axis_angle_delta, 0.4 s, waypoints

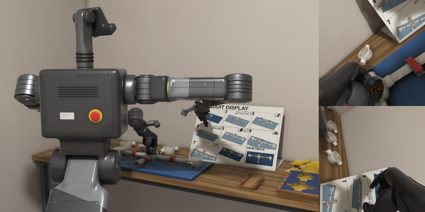R 411 -439 203, 49 -27 -83, 83 43 36, 22, tips 15 21 124, 16 72 125, 7 44 74, -10 40 66, -21 39 59. L 425 -189 42, 1 -1 -100, -92 40 -2, 10, tips 16 -31 124, 16 -66 125, 7 -44 65, -10 -41 58, -22 -41 53. Base. Camera -1348 -410 540, 98 10 -15, 10 -100 -1

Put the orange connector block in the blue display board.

right position: -0.1 0.0 0.1; rotation: 0.47 -0.88 0.06 0.3; gripper: 2.2; thumb: 0.0 0.0 0.0; index: 0.0 0.0 0.0; middle: -0.1 0.0 -0.1; ring: 0.0 0.0 0.0; little: 0.0 0.0 0.0
left position: 0.1 0.1 1.4; rotation: -0.19 0.05 0.98 0.1; gripper: 2.4; thumb: -0.1 1.4 0.1; index: -0.1 -0.6 0.0; middle: 0.0 0.1 0.8; ring: 0.0 0.1 0.6; little: 0.0 0.1 0.5
base: 0.0 0.0 0.0
